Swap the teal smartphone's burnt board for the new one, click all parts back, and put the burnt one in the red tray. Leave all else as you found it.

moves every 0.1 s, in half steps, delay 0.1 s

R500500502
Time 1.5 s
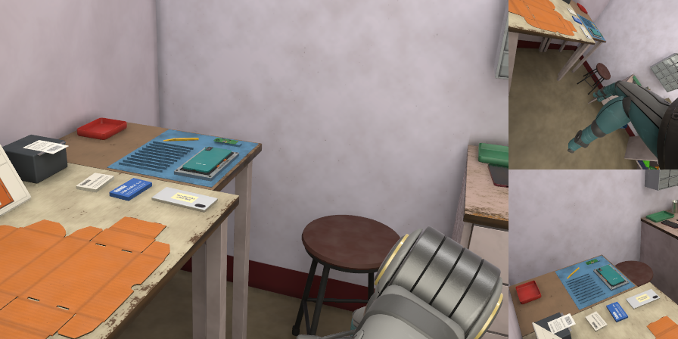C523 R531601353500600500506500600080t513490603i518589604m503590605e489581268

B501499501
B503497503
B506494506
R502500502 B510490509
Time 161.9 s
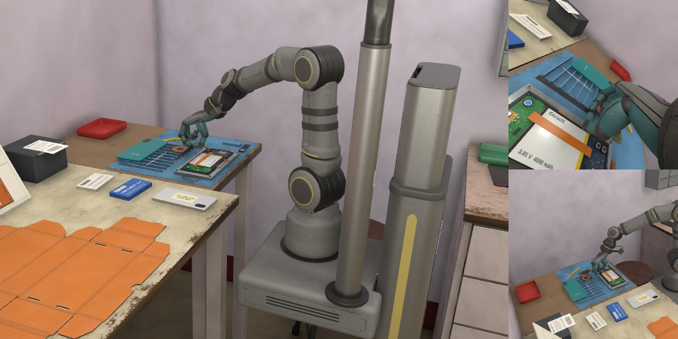C523 R464638607493599491409497542000t515530591i516547592m505536557e537567544

R576514510
R546522506
R519522502
R507514503500502498500
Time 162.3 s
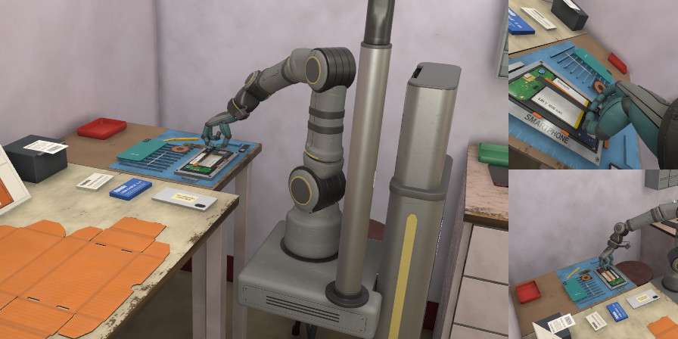C523 R478639609493599491409497542000t515530591i516547592m505536557e542566541

hold
hold
hold
hold
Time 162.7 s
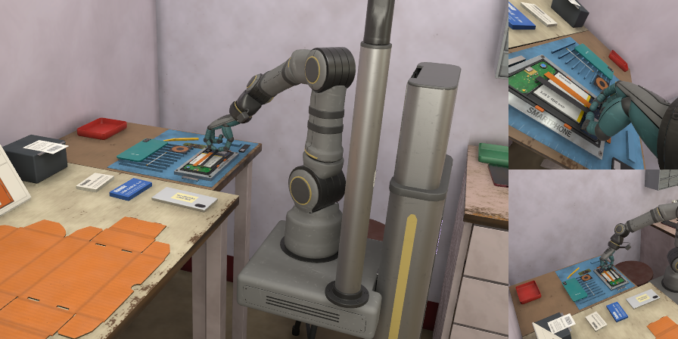C523 R479641609494599491410498543000t515530591i516547592m505536557e541566541

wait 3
R498508500494498501500
R498514502489498505500
R498516502489498505500
R498514502
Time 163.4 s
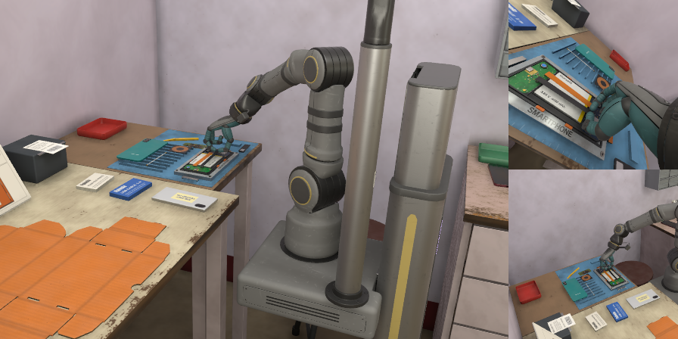C523 R479642609493599487409499542000t515530591i516547592m505536557e541566542

hold
R500504500
hold
hold
Rt501502499
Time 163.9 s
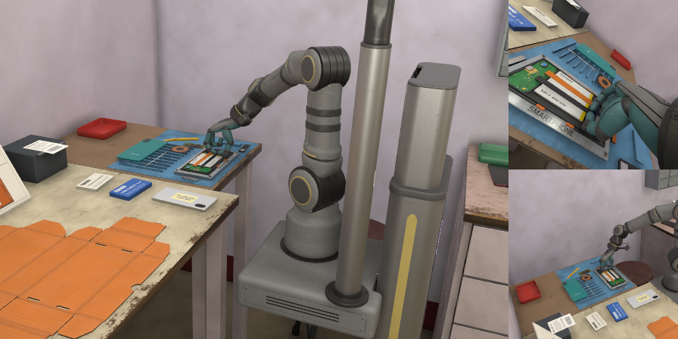C523 R479644609492599485409498542000t515530591i516547592m505536557e539566544

Rt500501500i500499500
Rt500499500i500501500
Rt500498500i500502500
Rt500497500i500503500
Rt500497500i499505500m500500502
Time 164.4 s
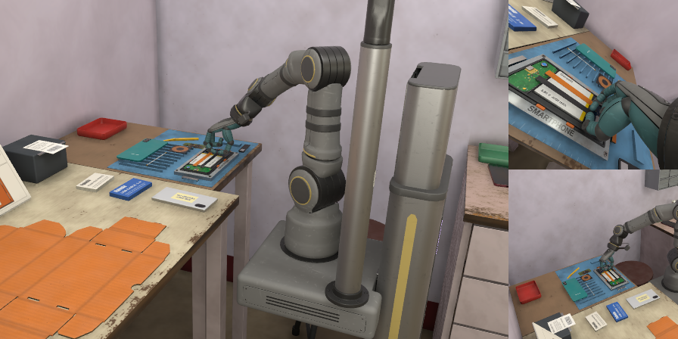C523 R479643609492599485409498542000t515529591i516548592m505536557e539566544

Rm500500503
Rm500500503
Ri499502500
R498496500
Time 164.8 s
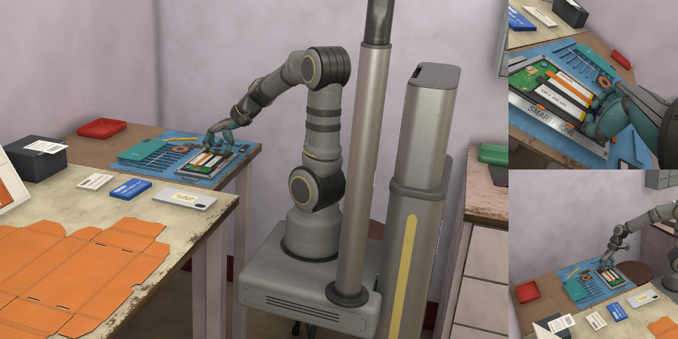C523 R479643609492599485409498542005t515526591i515552592m505536560e540566544

R498492500
hold
R500494500i500499500m500500501
hold
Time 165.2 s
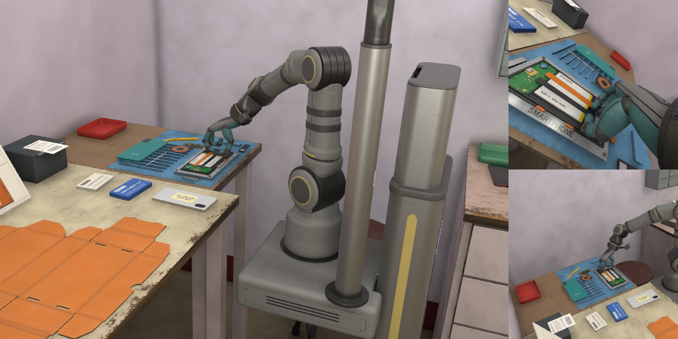C523 R479643609492599485409499542006t515526591i515553592m505536561e540566543

Rm500500501
hold
hold
Rm500501501
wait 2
R498498490503498495500
R497498476507494492500
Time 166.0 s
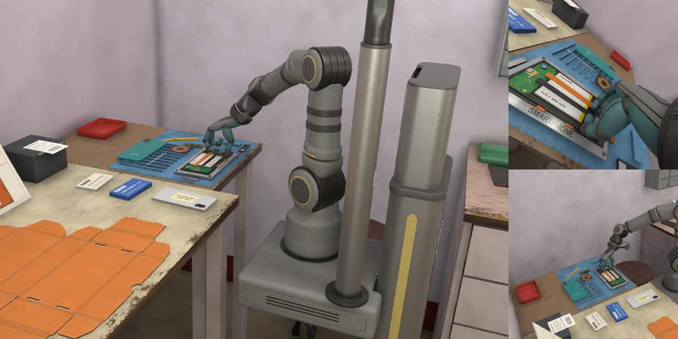C523 R479642609492599485409499542006t515526591i515553592m505537562e540566543

R496498454511490485500
R495498440514488480500
R495498440516488480500
R495498450513488483500
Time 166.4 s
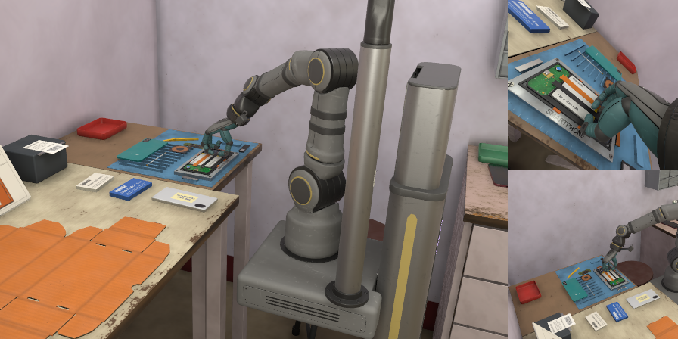C523 R479642602500600491407503537006t515526591i515553592m505537562e543566539

R497502468
R498506484
R499510494502498498500
R500512500
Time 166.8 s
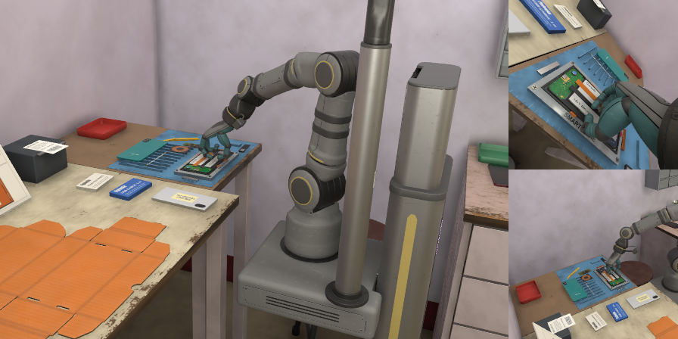C523 R479643597506600495406507534006t515526591i515553592m505537562e546567535

R498514500
R500518500
hold
R500514500
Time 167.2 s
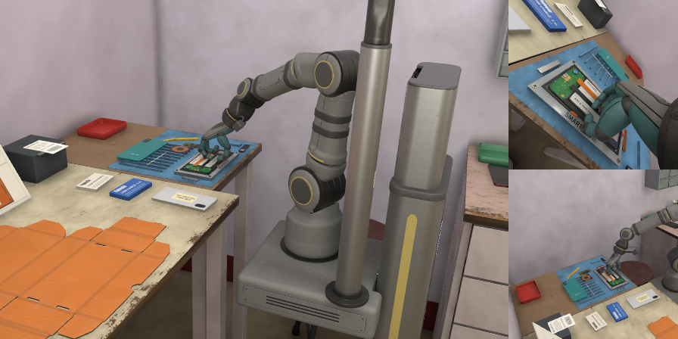C523 R478643597505600497406506534005t515526591i515551590m505537562e546567535

R502504498
R502494498i500502503
R502486498
R500482500i500502502
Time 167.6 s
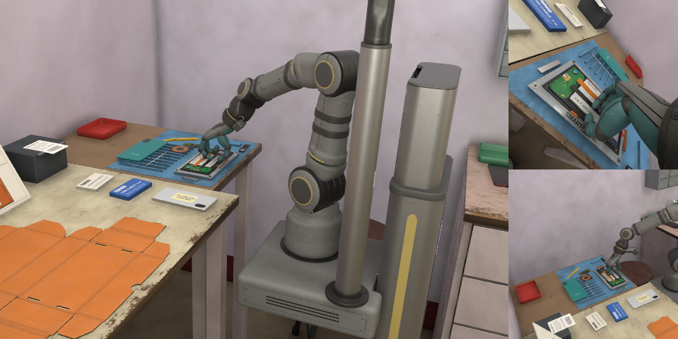C523 R479643597506600496406506534006t515526591i515552591m505537562e546567535

R498484502
Ri500499499
hold
hold
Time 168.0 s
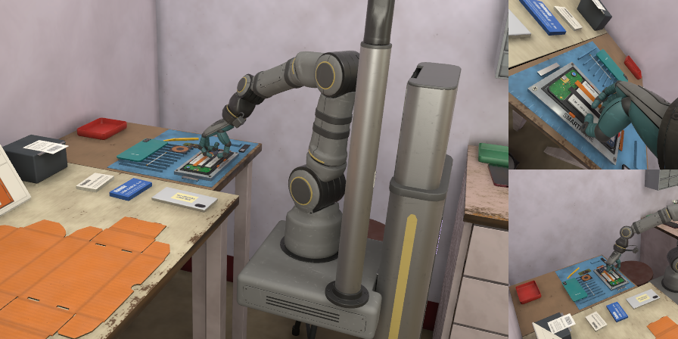C523 R479641597506600496406507533006t515526591i515553593m505537562e546567534

hold
R487500505500502502500t500505500i500495500
R470500513500504502500
R438498526501508504500
R412498538501510506500t500501499i500498499m500500499
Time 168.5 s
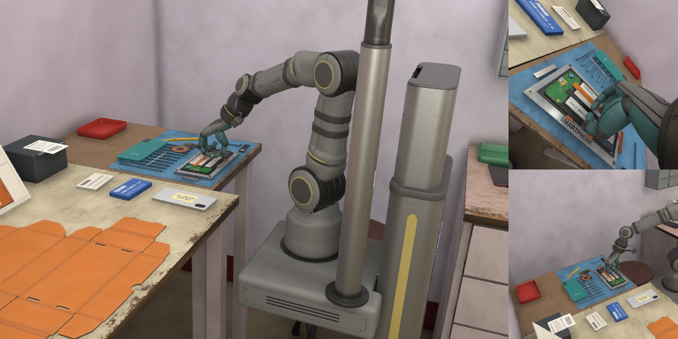C523 R476641598505600496406506535000t515530591i515549592m505537562e545567535

R390500549502514508500m500499500
R380500551502514510500i500498499
R375500554503516512500t500501499i500498499m500500498
R376500552503514512500t500500501i500499500m500501500
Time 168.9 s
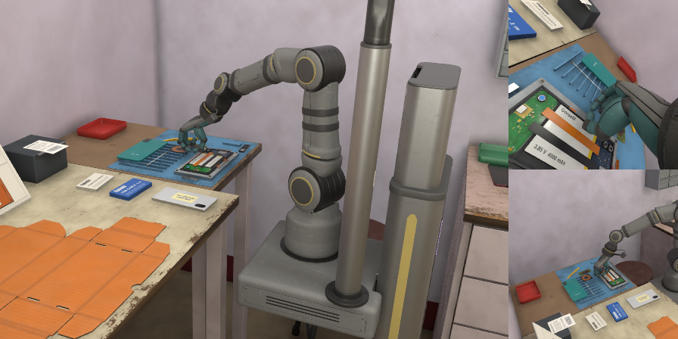C523 R463641604502600496408504540000t515530590i515547591m505536562e536567544

R395508544502512510500t500500501i500501501
R420514534504510507500
R449514521m500500501
hold
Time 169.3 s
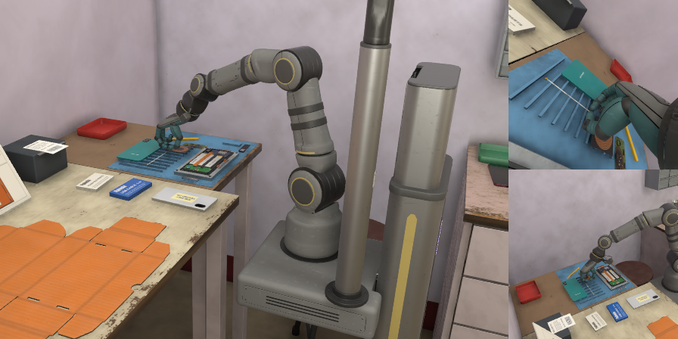C523 R444642612497600497412499547000t515531591i516547592m505537562e526569553

hold
hold
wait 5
R500510500
R500518500
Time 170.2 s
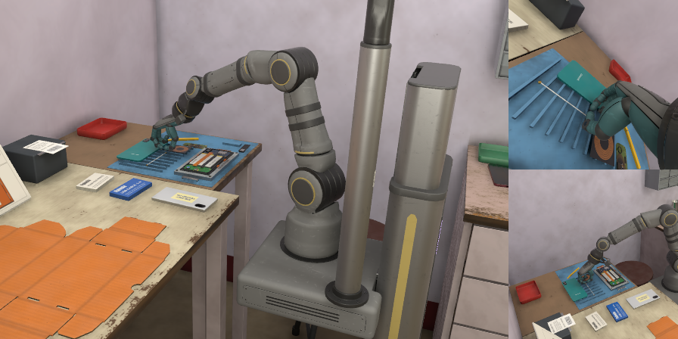C523 R442643612496600498412497548000t515531591i516548592m505537562e523570554

R500522500
R500518500
hold
R500506502
